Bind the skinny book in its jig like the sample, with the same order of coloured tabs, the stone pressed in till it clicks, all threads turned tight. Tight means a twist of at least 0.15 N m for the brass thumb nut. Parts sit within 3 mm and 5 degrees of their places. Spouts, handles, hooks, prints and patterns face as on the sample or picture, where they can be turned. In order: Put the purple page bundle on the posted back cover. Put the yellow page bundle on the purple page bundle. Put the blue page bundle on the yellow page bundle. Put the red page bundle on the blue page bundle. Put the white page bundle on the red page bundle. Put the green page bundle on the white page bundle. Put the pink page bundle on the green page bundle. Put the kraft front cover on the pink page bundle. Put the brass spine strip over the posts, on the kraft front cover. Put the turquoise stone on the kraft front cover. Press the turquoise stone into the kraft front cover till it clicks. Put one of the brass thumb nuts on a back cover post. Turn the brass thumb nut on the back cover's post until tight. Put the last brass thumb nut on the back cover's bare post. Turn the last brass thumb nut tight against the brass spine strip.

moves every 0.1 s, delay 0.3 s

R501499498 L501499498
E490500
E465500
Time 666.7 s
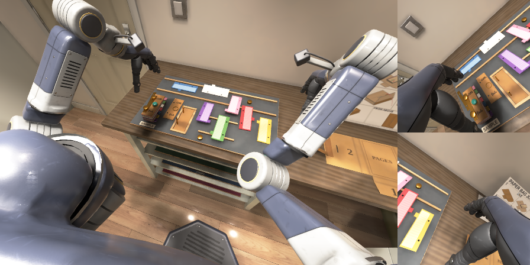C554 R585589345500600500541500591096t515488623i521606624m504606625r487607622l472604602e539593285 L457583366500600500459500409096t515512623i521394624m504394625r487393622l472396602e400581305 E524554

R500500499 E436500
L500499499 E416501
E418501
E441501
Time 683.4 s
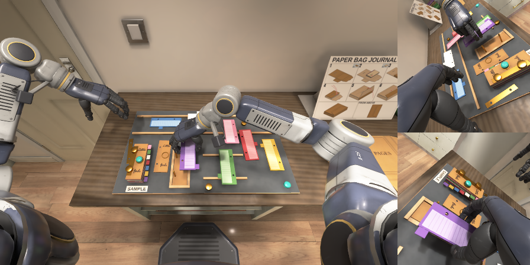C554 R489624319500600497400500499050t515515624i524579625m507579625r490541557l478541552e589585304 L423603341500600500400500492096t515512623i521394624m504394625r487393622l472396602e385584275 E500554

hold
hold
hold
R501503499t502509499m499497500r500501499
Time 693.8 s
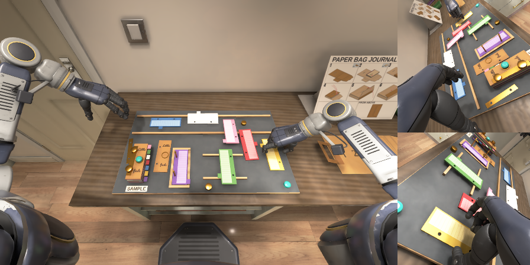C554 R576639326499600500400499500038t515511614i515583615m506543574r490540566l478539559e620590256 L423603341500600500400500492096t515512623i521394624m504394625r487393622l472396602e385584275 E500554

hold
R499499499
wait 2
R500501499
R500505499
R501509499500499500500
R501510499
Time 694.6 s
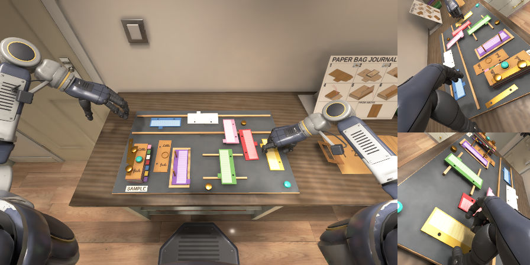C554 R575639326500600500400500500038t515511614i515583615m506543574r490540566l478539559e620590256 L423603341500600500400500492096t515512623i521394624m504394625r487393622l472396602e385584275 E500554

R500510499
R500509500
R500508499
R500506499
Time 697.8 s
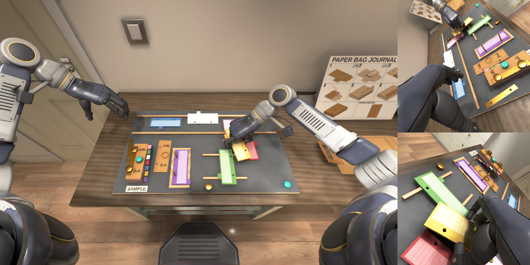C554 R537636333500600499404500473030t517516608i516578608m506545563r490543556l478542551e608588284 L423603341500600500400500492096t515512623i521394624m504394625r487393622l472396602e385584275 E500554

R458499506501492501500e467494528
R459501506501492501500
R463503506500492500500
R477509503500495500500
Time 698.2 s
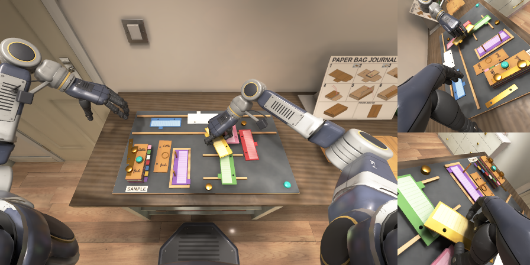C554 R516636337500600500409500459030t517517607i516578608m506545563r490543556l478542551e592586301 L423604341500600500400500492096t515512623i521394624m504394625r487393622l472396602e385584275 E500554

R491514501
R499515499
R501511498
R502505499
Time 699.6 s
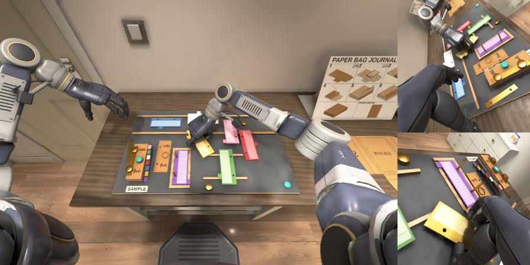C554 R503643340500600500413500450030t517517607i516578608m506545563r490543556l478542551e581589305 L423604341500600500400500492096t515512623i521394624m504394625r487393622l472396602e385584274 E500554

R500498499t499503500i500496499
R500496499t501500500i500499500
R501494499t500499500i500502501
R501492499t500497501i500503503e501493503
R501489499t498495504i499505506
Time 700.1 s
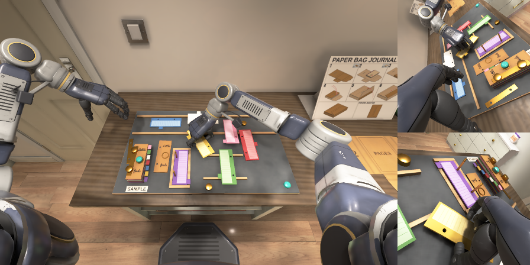C554 R503642339500600500413500450031t516516608i516578608m506545563r490543556l478542551e581589305 L423604341500600500400500492096t515512623i521394624m504394625r487393622l472396602e385584274 E500554

R501486499t499493509i500504509m500499505r500498504l500498503
R501485499t499495508i499505508m500498507r500499504l500499503
R501486499i500503504m500498507r500498507l500499504
R501491499m500500506
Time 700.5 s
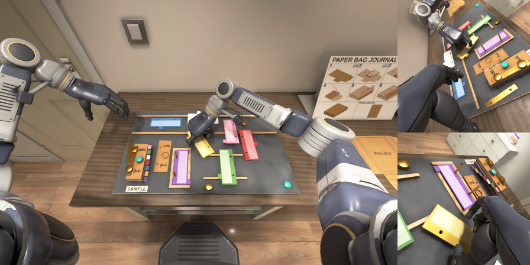C554 R503638339500600500413500450037t516512611i515582613m506545563r490543556l478542551e582586306 L423604341500600500400500492096t515512623i521394624m504394625r487393622l472396602e385584274 E500554

Rm500500504r500500504l501498504
Rr500500502
Rm500500501r500500502l501499503
Rm500500501
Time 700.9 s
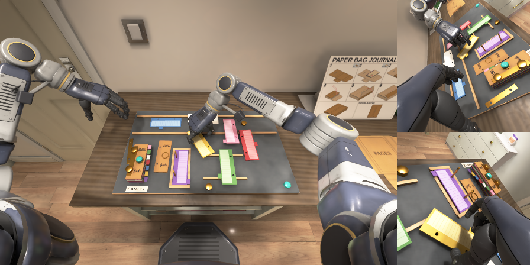C554 R503634339500600500413500450042t515508617i515586619m506544573r490540564l478540556e583584307 L423603341500600500400500492096t515512623i521394624m504394625r487393622l472396602e385584275 E500554

Rt500497502i500503502m500500505
Rt501492505i503509506m499505523
Rt500486506i505515506m498528544
Rt499485504i507511504m499552544
Rt499488501i506509500m500555526r500500501
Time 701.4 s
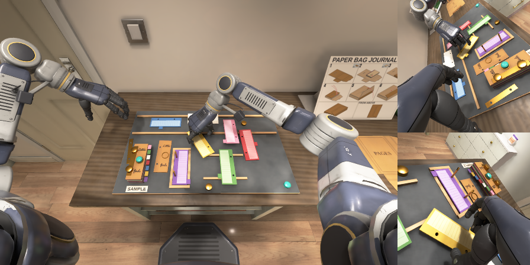C554 R503634339500600500413500450043t515508618i515587619m506543575r490540565l479539559e582584307 L423603341500600500400500492096t515512623i521394624m504394625r487393622l472396602e385584274 E500554

Rm502534506
Rm502516499
hold
Rt500503501i500495501m501495500
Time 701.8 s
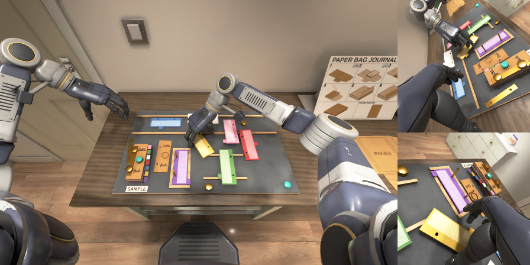C554 R503634339500600500413500450096t515489623i523604625m505597626r490540566l479539559e582584307 L423604341500600500400500492096t515512623i521394624m504394625r487393622l472396602e385584274 E500554

R501500499500507500500t500512501i500488501m500487500
R501500499500515500500t500515501i500489500m500487500
R501500499500526500500t500512500i500493499m500488500e520504488
R501500499501536500500t500505500i500493499m500495500
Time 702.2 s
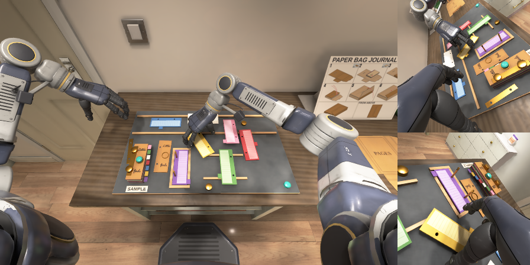C554 R503634339500600500413500451096t515490624i524601626m507601625r490540566l479539559e583585306 L423604341500600500400500492096t515512623i521394624m504394625r487393622l472396602e385584274 E500554

R501500499501541500500t500504500i500496500m500496500
R501500499500543501500t500502500i500501500m500499500e521500485
R500500498500543501500t500507500i500501500m500497500r500500499l500500499e515501488
R500500498500542500500t500502500i500498500m500499500l501500500e504514489
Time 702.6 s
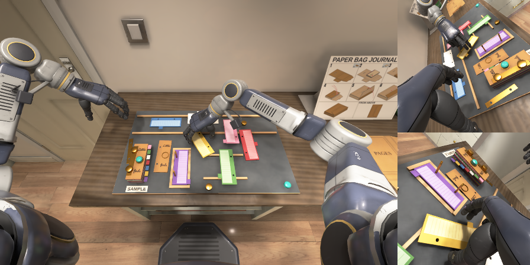C554 R503634340501600500400501493070t515504624i524589625m506588625r490540566l479539559e593586300 L423603341500600500400500492096t515512623i521394624m504394625r487393622l472396602e385584274 E500554

R500500499500542500500t500503500m500498500
R500500500500543500500t500498500m500501500l500500501
R500500500500544500500
R500500500500544500500
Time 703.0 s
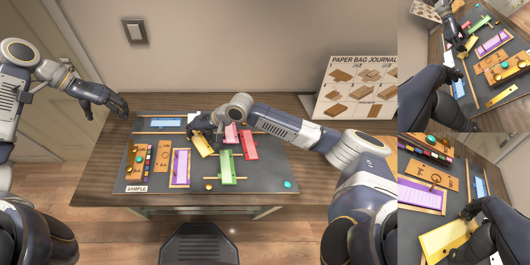C554 R503635339500600500415500553064t515508624i524588625m506586625r490540566l479539559e596591295 L423603341500600500400500492096t515512623i521394624m504394625r487393622l472396602e385584275 E500554

R501500500501544499500
R501501500500544499500r500500501e462511514
R501501500500545499500e460503518
R501501500500544499500
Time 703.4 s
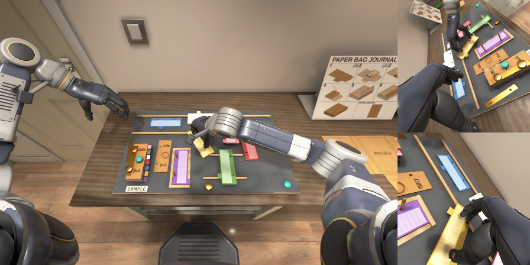C554 R502635340500600500457500590065t515507624i524587625m506587625r490540566l478539560e589597296 L423603341500600500400500492096t515512623i521394624m504394625r487393622l472396602e385584275 E500554

R500501499500544499500e455504511
R501501498500544499500e456501510
R500501498500540499500e467476521
R500501499500535499500e477450531
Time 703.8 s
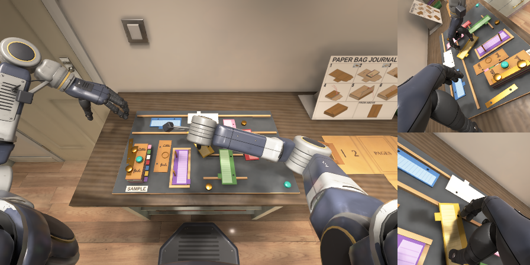C554 R503635340500600500522500598065t515507624i524587625m506587625r490540566l478539560e573601301 L423603341500600500400500492096t515512623i521394624m504394625r487393622l472396602e385584275 E500554

R502499501500531500500e482448527
R503499500500524500500e485464516
R502499499500515500500e489480508
R501498499500507500500
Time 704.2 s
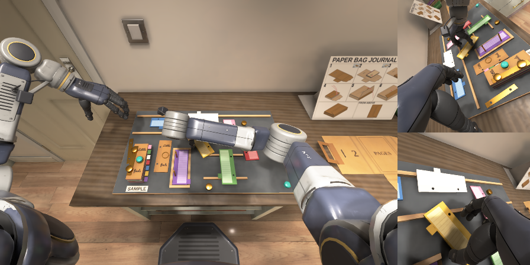C554 R502636340501600500573499569065t515507624i524587626m506587625r490540566l478539560e559591310 L423603341500600500400500492096t515512623i521394624m504394625r487393622l472396602e385584275 E500554

hold
hold
R501500499
hold
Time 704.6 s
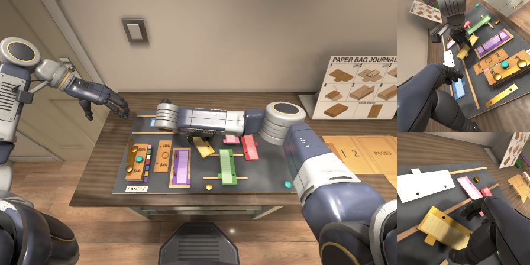C554 R503635340501600500588499548065t515507624i524587626m506587625r490540566l478539560e554581314 L423603341500600500400500492096t515512623i521394624m504394625r487393622l472396602e385584275 E500554

hold
R500501499
hold
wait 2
R501505499e500498500
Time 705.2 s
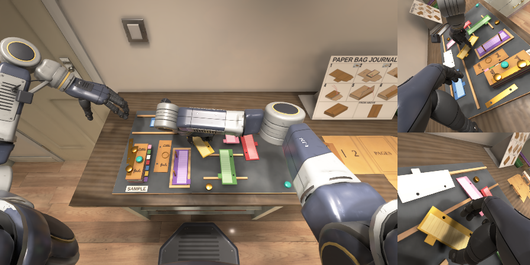C554 R502636340501600500588499548065t515507624i524587626m506587625r490540566l478539560e554581314 L423603341500600500400500492096t515512623i521394624m504394625r487393622l472396602e385584275 E500554

R501510500e499496501
R501511500e499497501
R501510499e499500500
Re499499500
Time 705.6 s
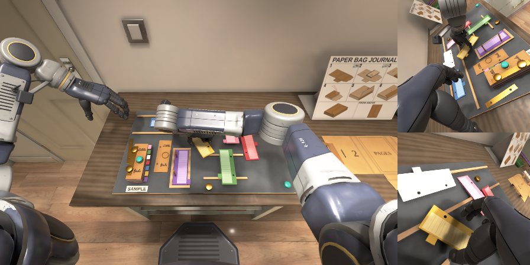C554 R502638340501600500588499548065t515507624i524587626m506587625r490540566l478539560e554581314 L423603341500600500400500492096t515512623i521394624m504394625r487393622l472396602e385584275 E500554

R501501499
hold
hold
hold
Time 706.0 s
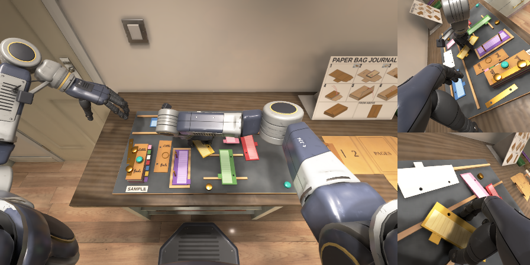C554 R502641340501600500587499548065t515507624i524587626m506587625r490540566l478539560e553581315 L423604341500600500400500492096t515512623i521394624m504394625r487393622l472396602e385584275 E500554

hold
R501499499
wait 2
Rt500508500i500492500m500492500
Rt500512500i500488500m500488500
Rt500511500i500489500m500488500
Rt500501500i500500499m499500500r500500499
Rt501505499i500500499m500500499r500500498l501500498
R501499499t501508499r500500497l501500497
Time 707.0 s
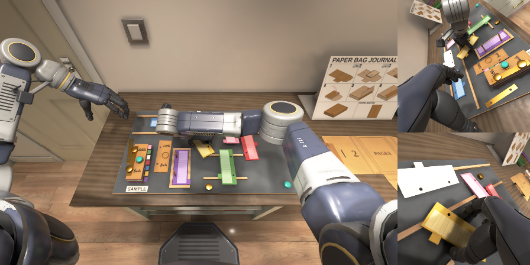C554 R502641340501600500587499548052t515513625i524580626m506580625r490540566l478539560e553580315 L423604341500600500400500492096t515512623i521394624m504394625r487393622l472396602e385584275 E500554

Rt500508499i500496500m500496499r500500497
Ri500495500m500495499r500500497l501500497e499494502
R501496499i499494500r500500497
R501490499m500495500r500500497l500500498e500489503
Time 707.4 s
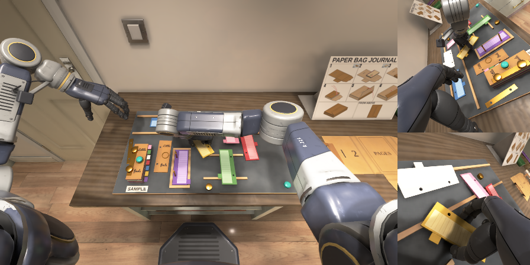C554 R502641340501600500587499548051t515514624i524580625m506580625r490540565l479539558e553580315 L423604341500600500400500492096t515512623i521394624m504394625r487393622l472396602e385584275 E500554

R501484499i499496500r500500497l500500498e501483504
R501476499e501476505
R501471498500497500500t500508499r500501498l500501498e501467506
R499468496499491500500e503461505
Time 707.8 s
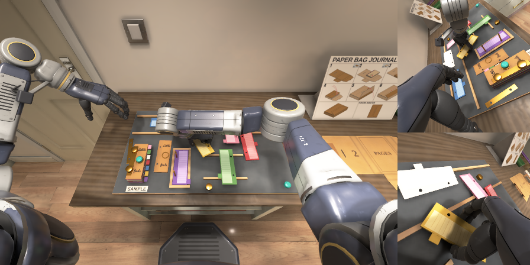C554 R502639340501600500587499548050t515514624i523579625m506579625r490540561l479539555e553577315 L423603341500600500400500492096t515512623i521394624m504394625r487393622l472396602e385584275 E500554

R497475492499482500500e506464503
R494488489500472500500r500501499l500501499e511477501
R493497487500466500500e515489500
R492499486500464501500e517490498
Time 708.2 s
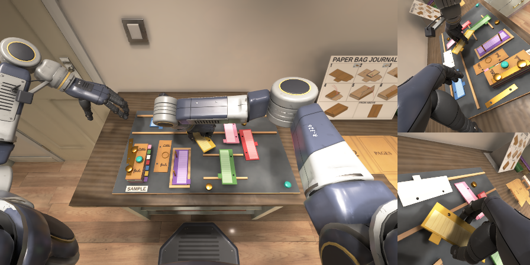C554 R502627340501600500584499554050t515514624i523579625m506579625r490541558l479540553e554563318 L423603341500600500400500492096t515512623i521394624m504394625r487393622l472396602e385584275 E500554

R492501485499464501500r500501499e520489498
R492500486499464500500e520491497
R492498487500464501500e524492496
R493500486500464501500e524493494
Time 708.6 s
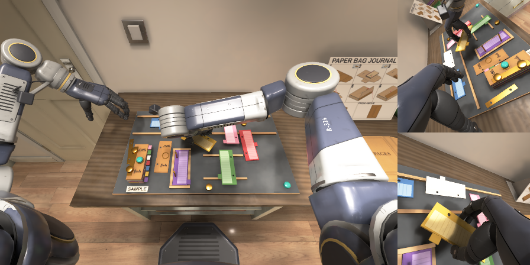C554 R499624335501600500550499586050t515514624i523579625m506579625r490541558l478541552e560556318 L423603341500600500400500492096t515512623i521394624m504394625r487393622l472396602e385584275 E500554

R492499486500464501500e526490494
R492499486500464500500e524493493
R492499486500464500500e523493492
R492500486500463501500e523494491
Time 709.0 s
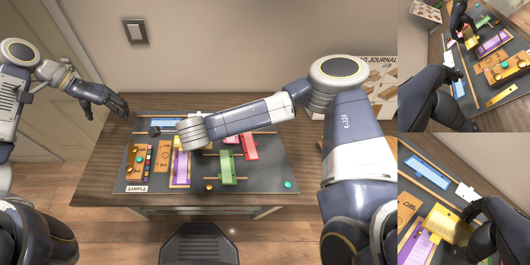C554 R494624329501600500491500600050t515514624i523579625m506579625r490542557l478541552e572550315 L423603341500600500400500492096t515512623i521394624m504394625r487393622l472396602e385583275 E500554

R492499487500463501500e520491491
R493499486500464501500e514487492
R493500486499465500500
R493499487499466500500
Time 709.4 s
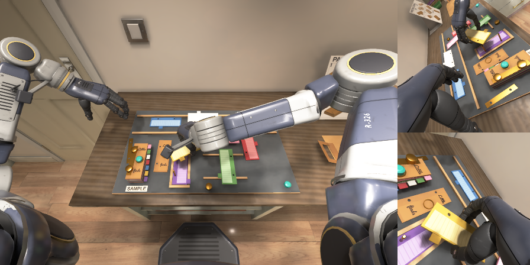C554 R491624323501600500446500584050t515514624i523579625m506579625r490542557l478541552e579548313 L423603341500600500400500492096t515512623i521394624m504394625r487393622l472396602e385584275 E500554

R492499488500467501500
R492500490500469501500
R493501490500472501500
R495505491500478501500e508536504
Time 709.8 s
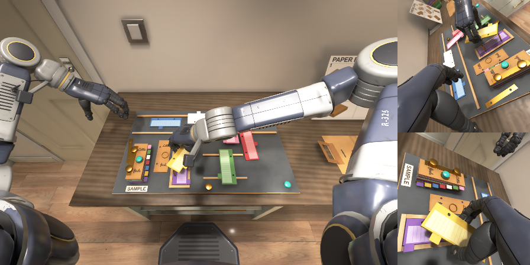C554 R487625318501600499411501545050t515514624i523579625m506579625r490542557l478541552e582541310 L423603341500600500400500492096t515512623i521394624m504394625r487393622l472396602e385584275 E500554

R499510494500486501500e506535503
R500508496500493500500e501520502
R500503497e500507501
Re501502500
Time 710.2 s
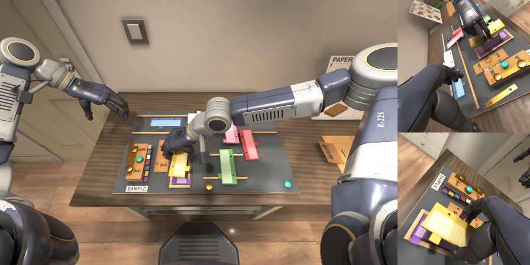C554 R484626314500600500400500506050t515514624i523579625m506579625r490542557l478541552e583547311 L423603341500600500400500492096t515512623i521394624m504394625r487393622l472396602e385584275 E500554

hold
hold
R501503500501499501500
R501506500502499502500
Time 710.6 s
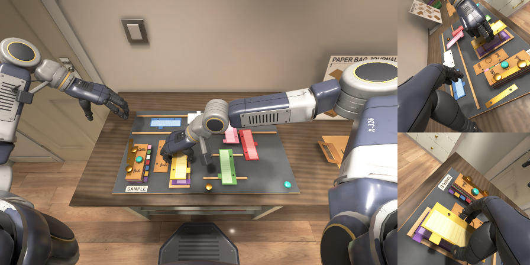C554 R484628313500600500400500500050t515514624i523579625m506579625r490542557l478541552e583552311 L423603341500600500400500492096t515512623i521394624m504394625r487393622l472396602e385584275 E500554

R501505499
R501503498501500501500
R501502499
R501502499
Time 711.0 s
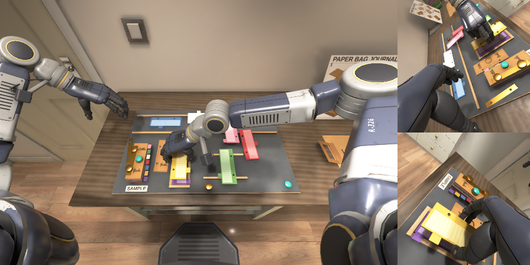C554 R483629314499600501400499499050t515514624i523579625m506579625r490542557l478541552e584553311 L423603341500600500400500492096t515512623i521394624m504394625r487393622l472396602e385583275 E500554

hold
hold
hold
R501498499
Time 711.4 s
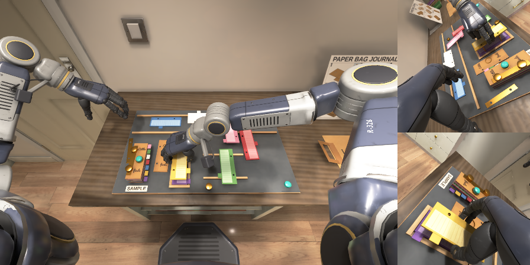C554 R483630314498600502400498499050t515514624i523579625m506579626r490542557l478541552e584554311 L423603341500600500400500492096t515512623i521394624m504394625r487393622l472396602e385583275 E500554

R500496499
R500496498501500500500
R501498498502500500500
R501500498
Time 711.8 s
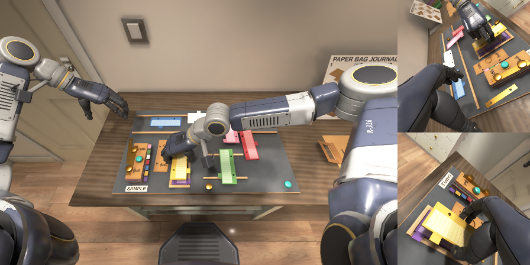C554 R483630314498600502400498499050t515514624i523579625m506579626r490542557l478541552e584554311 L423603341500600500400500492096t515512623i521394624m504394625r487393622l472396602e385583275 E500554

R501501499
R501502499
R501503499
hold
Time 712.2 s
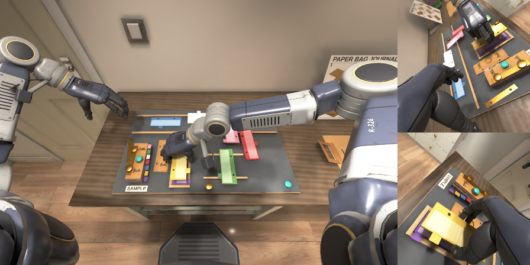C554 R483629314498600504400498499050t515514624i523579625m506579626r490542557l478541552e584552311 L423603341500600500400500492096t515512623i521394624m504394625r487393622l472396602e385583275 E500554

hold
hold
R501501499
R501502499499500499500e499502501
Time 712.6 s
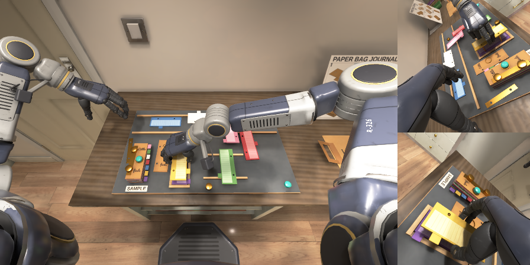C554 R483630313498600503400498499050t515514624i523579625m506579626r490542557l478541552e583553311 L423603341500600500400500492096t515512623i521394624m504394625r487393622l472396602e385583275 E500554

R501502499e499502501
R501502499e498500501
R501503499
R501503499
R501506499
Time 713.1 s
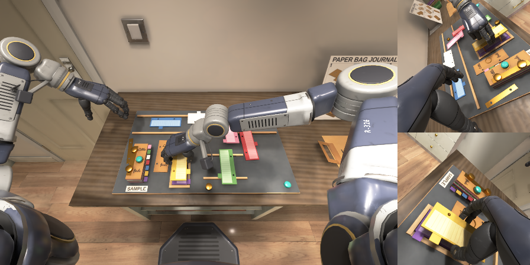C554 R483632314499600502400499499050t515514624i523579625m506579626r490542557l478541552e583554312 L423603341500600500400500492096t515512623i521394624m504394625r487393622l472396602e385584275 E500554

R501509499
R501511499
R501512498
R501511498
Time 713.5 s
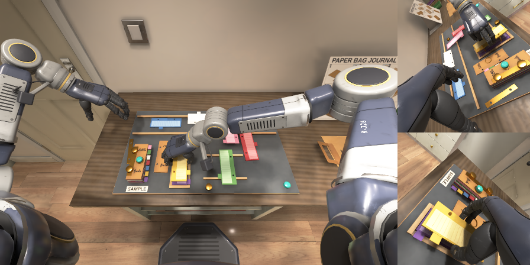C554 R483634314499600502400499499050t515514624i523579625m506579626r490542557l478541552e582555312 L423604341500600500400500492096t515512623i521394624m504394625r487393622l472396602e385584275 E500554

R501510499
R501506499e497503501
Re499499501
R501501499500500500500
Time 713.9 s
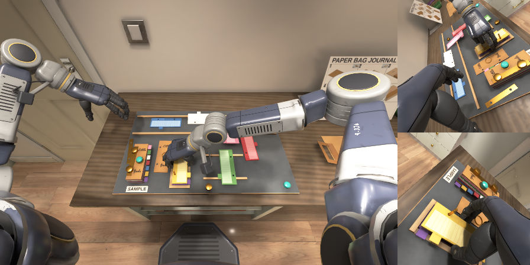C554 R483639313499600502400499499050t515514624i523579625m506579626r490542557l478541552e582559312 L423604341500600500400500492096t515512623i521394624m504394625r487393622l472396602e385584274 E500554

hold
hold
Li499500500m500507500r500502500
Li497500500m500533494r500520501l501508504
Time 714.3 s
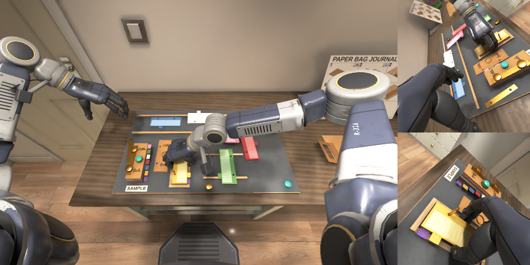C554 R483639314498600502400498499050t515514624i523578625m506578625r490542557l478541552e581558313 L423603341500600500400500492096t515512623i521394624m504394625r487393622l472396602e385583275 E500554

Li495500500m501555473r501551487l503537506
Li495500500m502550457r502562457l507561486
Lm502527461r502542447l506553460
Lr502515463l505526456
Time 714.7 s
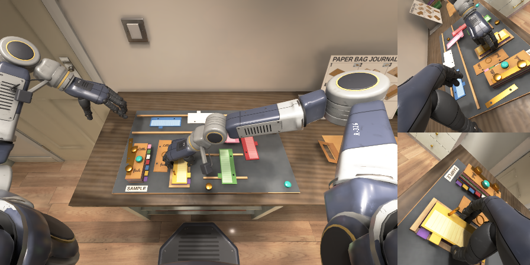C554 R483640314498600502400498499050t515514624i523578625m506578625r490542557l478541552e582558313 L423603341500600500400500492091t515512623i519394624m504417623r488407623l472401605e385583275 E500554

Lm500502493r501501487l501504474
Lm500501494r500500498
Lr500500498
Rt500506500i501498500m500497499 Lt500495502i500510502m500500497r500499496l500500496
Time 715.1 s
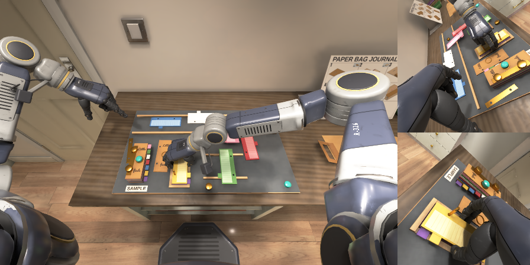C554 R483640314498600502400498499050t515514624i523578625m506578625r490542557l478541552e582558313 L423603341500600500400500492072t515512623i515395624m506456579r490461570l479462565e385583275 E500554

R501500499t500502500i500499500m500499500 Lt500488501i500517498
Rt500499500i500501500m500501500 Li500516497
Rt500498500i500503500m500503500 Lt500489499i500513488
Rt500497500i500504500m500504500 Lt500490494i501512485
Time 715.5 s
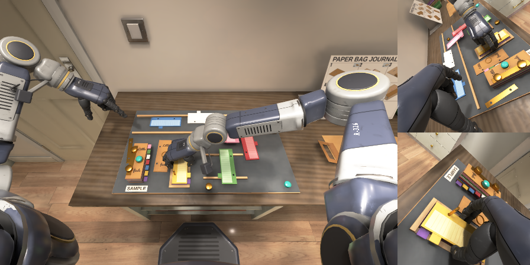C554 R483640314498600502400498499050t515514624i524578625m506578625r490542557l478541552e582558313 L423603341500600500400500492066t515510624i515401625m506456574r490460567l479461561e385583275 E500554

Rt500496500i500506500m500506500 Lt500488487i501510487
Ri500507500m500506500r500499502l501498502 Lt500489484i501510494
Ri500507500m500506500r500498506l501497503 Lt501489488i501508499
Ri500504500l500499505 Lt501488494i500505500
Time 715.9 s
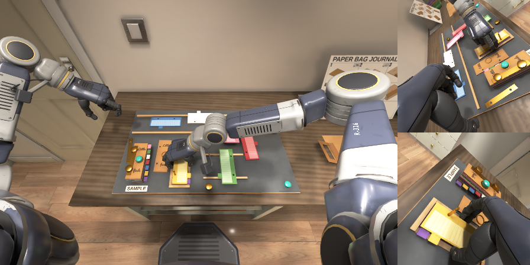C554 R483640314499600502400499499055t515511624i523580625m506581625r490542557l478541552e581558313 L423603341500600500400500492039t516493621i516422611m506456574r490460566l479461560e385583275 E500554

Ri501500500l500500504 Lt501493499i500501500
R501499499i500499500m500499500r500500502 Lt500495498i501507497m500500499r500500499l500500499
Rm500498500r500500502l500500502 Lt500500499i500501500m501500500r500500501l500499500
Ri500499500r500500502 Lt500500499m500500501r500500501
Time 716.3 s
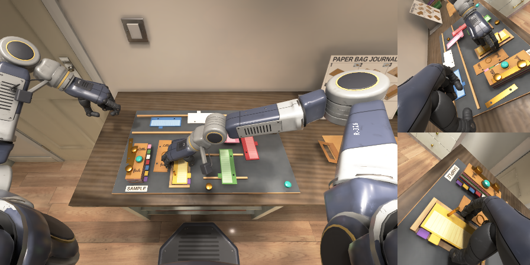C554 R483640314499600502400499499065t515508624i524587625m507588625r490540563l478539557e581558313 L423603341500600500400500492019t517478607i517430608m506456574r490460566l479461560e385583275 E500554

Rr500500502l500500502 Lt500497500i500502500m500499500r499500500l501500500
Lt501489497i502511495m500500497r500500497l500500498
R501499499 Lt500498500i500502499m500500499r500500499l500501500
R501496499 Lt500502501i499495502m500500501r500500501
